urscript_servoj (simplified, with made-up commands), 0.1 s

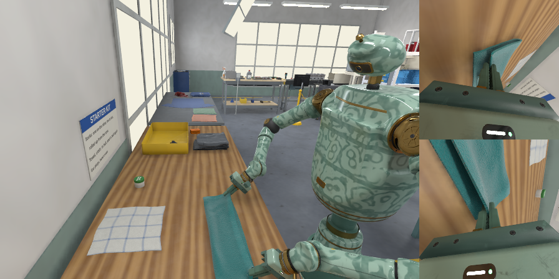R joints 48 44 -94 96 12 -60 22, 486 -226 836, 71 1 -70, 70 -1 71, 3. L joints 18 46 -54 97 18 -32 155, 460 219 832, 67 -31 -68, 71 0 70, 4. Torso joints 434. Base. Camera 665 749 1518, -8 -93 -36, -100 8 2
right: servoj([0.8360, 0.7673, -1.6388, 1.6745, 0.2015, -1.0509, 0.3865])
right: rq_move(248)
left: servoj([0.3087, 0.8007, -0.9467, 1.6857, 0.3182, -0.5601, 2.7122])
left: rq_move(247)
set_torso([0.434])
set_base([0.000, 0.000, 0.0000])

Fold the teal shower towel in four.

right: servoj([0.8342, 0.7674, -1.6385, 1.6727, 0.1964, -1.0493, 0.3883])
right: rq_move(254)
left: servoj([0.3021, 0.8002, -0.9418, 1.6882, 0.3081, -0.5606, 2.7144])
left: rq_move(251)
